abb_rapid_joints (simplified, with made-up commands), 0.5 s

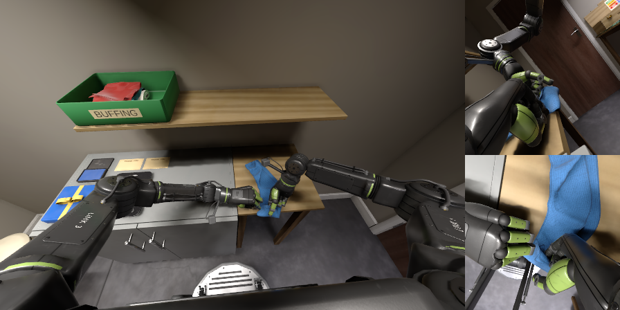R joints 52 52 -78 101 84 -76 68, 331 -174 836, -73 40 -56, 55 -13 -82, 12, tips 15 28 124, 15 66 125, 7 44 74, -10 40 66, -21 39 59. L joints 61 14 -115 71 18 35 39, 362 -137 813, -9 -66 -75, 11 74 -66, 0, tips 21 -44 80, 17 -48 125, 6 -43 74, -10 -40 66, -22 -38 60. Torso joints 473. Base. Camera 102 -8 1440, 66 -5 -75, -8 -100 0
T_ROB_R: MoveAbsJ [52.2,51.6,-77.9,101.1,84.2,-76.3,68.1], v10, fine, tool0;
T_ROB_R: g_MoveTo 12.3;
T_ROB_R: Set_thumb [14.9,27.6,123.9];
T_ROB_R: Set_index [15.1,66.1,125.4];
T_ROB_R: Set_middle [6.6,43.7,73.8];
T_ROB_R: Set_ring [-9.9,40.1,65.9];
T_ROB_R: Set_little [-21.5,38.9,59.3];
T_ROB_L: MoveAbsJ [61.0,13.9,-114.9,70.9,17.7,35.4,38.6], v10, fine, tool0;
T_ROB_L: g_MoveTo 0.0;
T_ROB_L: Set_thumb [20.9,-44.0,80.2];
T_ROB_L: Set_index [17.1,-48.1,124.6];
T_ROB_L: Set_middle [6.0,-43.5,74.1];
T_ROB_L: Set_ring [-10.1,-40.3,66.2];
T_ROB_L: Set_little [-22.0,-38.4,60.2];
Set_torso [473.4];
Set_base [0.0,0.0,0.0];

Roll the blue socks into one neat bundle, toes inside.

T_ROB_R: MoveAbsJ [52.8,51.2,-77.3,99.2,84.7,-76.6,66.7], v30, fine, tool0;
T_ROB_R: Set_thumb [15.0,28.2,123.9];
T_ROB_R: Set_index [14.8,66.1,125.3];
T_ROB_R: Set_middle [6.6,43.7,73.9];
T_ROB_R: Set_ring [-10.0,40.1,66.2];
T_ROB_R: Set_little [-20.9,38.9,58.9];
T_ROB_L: MoveAbsJ [61.0,13.8,-114.9,70.8,17.7,35.4,38.6], v10, fine, tool0;
T_ROB_L: Set_thumb [21.3,-44.6,80.8];
T_ROB_L: Set_index [17.0,-47.0,124.2];
T_ROB_L: Set_middle [5.9,-43.7,73.9];
T_ROB_L: Set_ring [-10.1,-40.4,66.5];
T_ROB_L: Set_little [-21.8,-38.4,60.1];
Set_base [0.0,-0.1,0.0];
